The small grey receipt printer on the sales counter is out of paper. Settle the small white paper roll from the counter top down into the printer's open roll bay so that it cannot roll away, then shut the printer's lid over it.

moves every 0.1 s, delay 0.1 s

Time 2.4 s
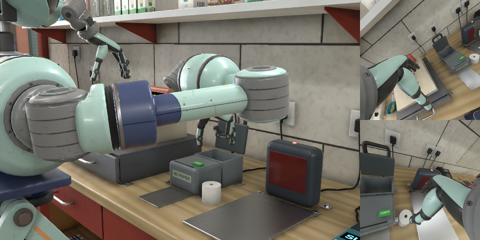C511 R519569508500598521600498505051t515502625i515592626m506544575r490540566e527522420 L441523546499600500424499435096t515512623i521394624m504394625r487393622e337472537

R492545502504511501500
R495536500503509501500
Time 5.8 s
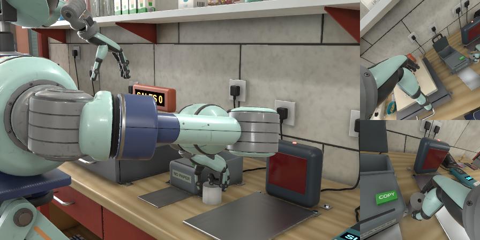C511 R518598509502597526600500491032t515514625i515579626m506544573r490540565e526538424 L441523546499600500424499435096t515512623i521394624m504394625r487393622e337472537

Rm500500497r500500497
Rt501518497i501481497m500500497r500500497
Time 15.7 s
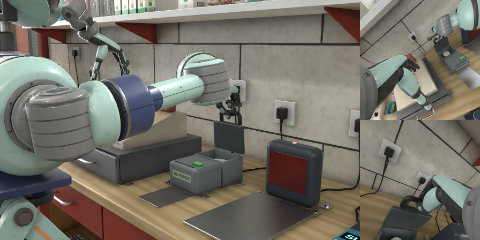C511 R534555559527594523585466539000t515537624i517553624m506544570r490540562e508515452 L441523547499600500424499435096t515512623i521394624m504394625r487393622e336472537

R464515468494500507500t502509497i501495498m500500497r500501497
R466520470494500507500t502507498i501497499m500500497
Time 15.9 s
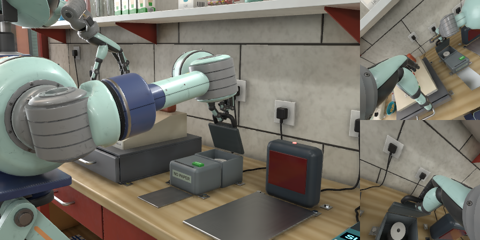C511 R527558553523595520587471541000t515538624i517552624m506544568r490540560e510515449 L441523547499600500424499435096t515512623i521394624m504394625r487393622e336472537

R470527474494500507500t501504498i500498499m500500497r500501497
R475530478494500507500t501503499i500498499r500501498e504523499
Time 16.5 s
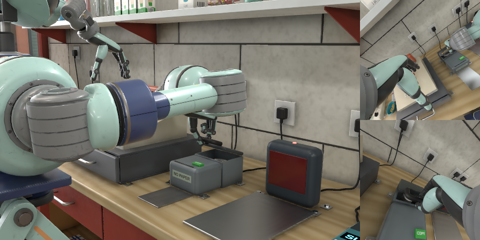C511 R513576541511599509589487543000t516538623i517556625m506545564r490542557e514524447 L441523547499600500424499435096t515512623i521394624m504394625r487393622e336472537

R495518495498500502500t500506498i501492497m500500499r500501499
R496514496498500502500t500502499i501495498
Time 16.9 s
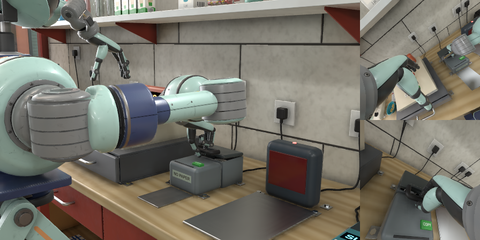C511 R512583540507600505590491543000t516540623i517554624m506545564r490543556e513527447 L441523547499600500424499435096t515512623i521394624m504394625r487393622e336472537

Ri500496499r500499501
Rt500502500
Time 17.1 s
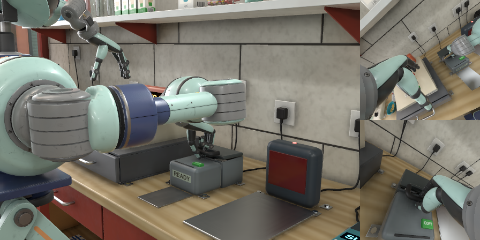C511 R512583540507600505590491543000t516539623i517555625m506545564r490543556e513527447 L441523547499600500424499435096t515512623i521394624m504394625r487393622e336472537

hold
Rt500496501i500501500m500500502r500499502
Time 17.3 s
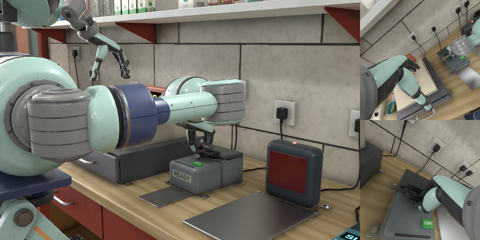C511 R512583540507600505590491543000t515540623i516555625m507545564r490542557e513527447 L441523547499600500424499435096t515512623i521394624m504394625r487393622e336472537

Rt499485501i499512501m500499505r500499505
Rt500479501i499520500m500499508r500498508
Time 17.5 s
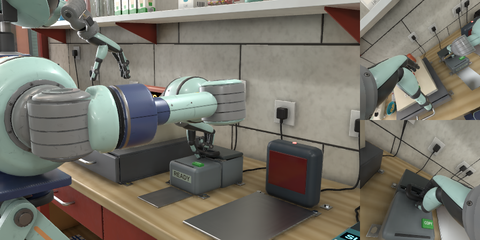C511 R512583540507600505590491543000t515538624i516556625m507545565r490542558e513527447 L441523547499600500424499435096t515512623i521394624m504394625r487393622e336472537

Rt500482500i499519500m500499504
Rt500489500m500500502r500499504
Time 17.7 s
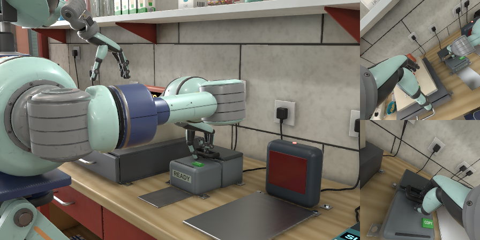C511 R511583540507600505590491543017t515525624i515569626m507544571r490540563e513527447 L441523546499600500424499435096t515512623i521394624m504394625r487393622e336472537

Ri500504500m500500503r500500502
Ri500504500
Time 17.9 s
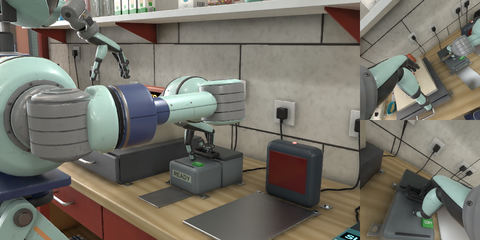C511 R511583539507600505590491543025t515518624i515573625m507544571r490540565e513527447 L441523546499600500424499435096t515512623i521394624m504394625r487393622e336472537

hold
Ri500504500
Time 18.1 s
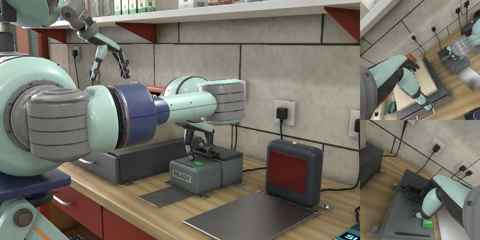C511 R511583540507600505590491543026t515517624i515573625m507544574r490540566e513527447 L441523546499600500424499435096t515512623i521394624m504394625r487393622e336472537

Ri499505500
Ri499505501
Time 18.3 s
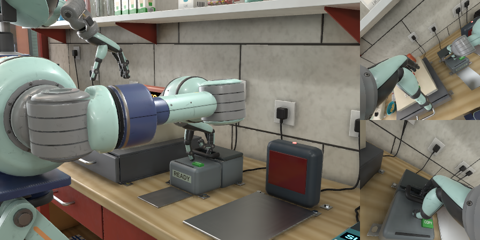C511 R511583539507600505590491543027t515517624i515574625m507544574r490540566e513527447 L441523546499600500424499435096t515512623i521394624m504394625r487393622e336472537

Ri499506501
hold
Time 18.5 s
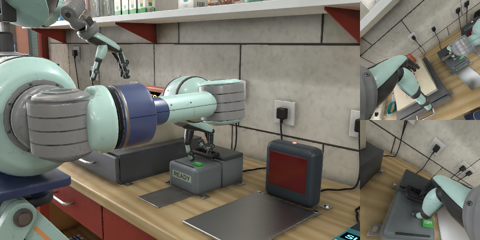C511 R511583540507600505590491543027t515517624i515575625m507544574r490540566e513527447 L441523546499600500424499435096t515512623i521394624m504394625r487393622e336472537

R501498499i500505500
R501489499
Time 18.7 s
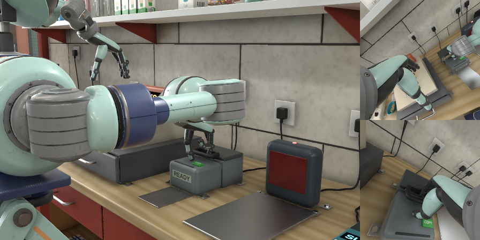C511 R511583539507600505590491543028t515517624i515576626m507544574r490540566e513526447 L441523546499600500424499435096t515512623i521394624m504394625r487393622e336472537

R500477499500501501500
R494466495
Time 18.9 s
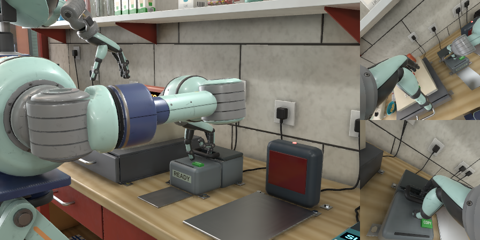C511 R512580539507600505590491543029t515517624i515577626m507544574r490540566e513524447 L441523546499600500424499435096t515512623i521394624m504394625r487393622e336472537

R488460489i501500500
R479460482i500497500
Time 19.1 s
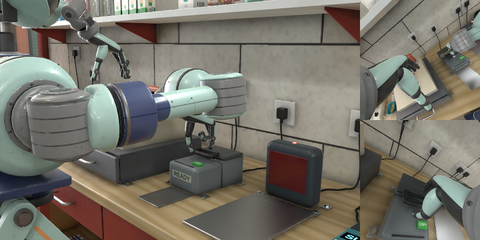C511 R510573538507600505590492543030t515517624i515580626m507544574r490540566e514520446 L441523547499600500424499435096t515512623i521394624m504394625r487393622e336472537

R474463478
R474468478500500500500
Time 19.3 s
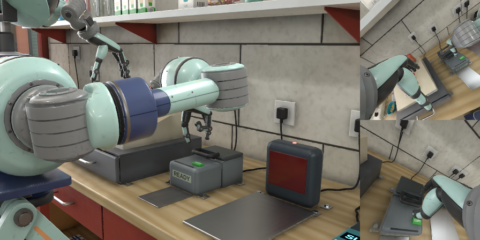C511 R506565535507600506590491543029t515517624i515578626m507544574r490540566e514515444 L441523546499600500424499435096t515512623i521394624m504394625r487393622e336472537

R476471480i500499500
R481478484
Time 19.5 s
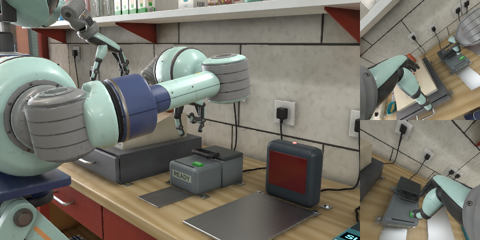C511 R501558530507600506590491543028t515517624i515577626m507544574r490540566e515512443 L441523546499600500424499435096t515512623i521394624m504394625r487393622e336472537

R487485489
R493492494
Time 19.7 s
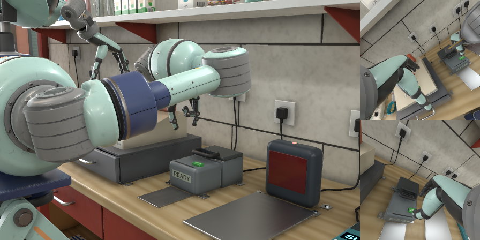C511 R498554527507600506590491543028t515517624i515577626m507544574r490540566e514509442 L441523546499600500424499435096t515512623i521394624m504394625r487393622e336472537

hold
hold
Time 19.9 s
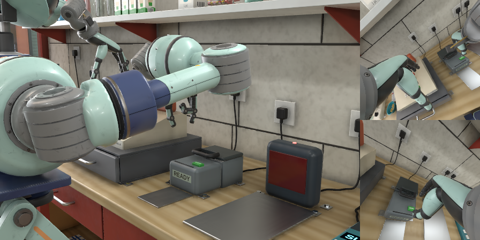C511 R497553527507600506590491543028t515517624i515577626m507544574r490540566e514509442 L441523546499600500424499435096t515512623i521394624m504394625r487393622e336472537

hold
hold
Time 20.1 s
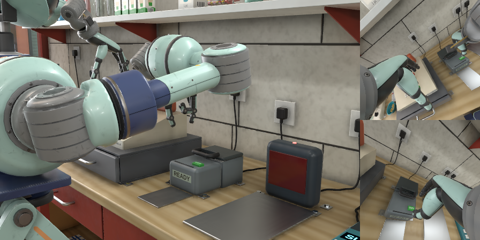C511 R497553527507600506590492543028t515517624i515577626m507544574r490540566e514509442 L441523546499600500424499435096t515512623i521394624m504394625r487393622e336472537

hold
hold
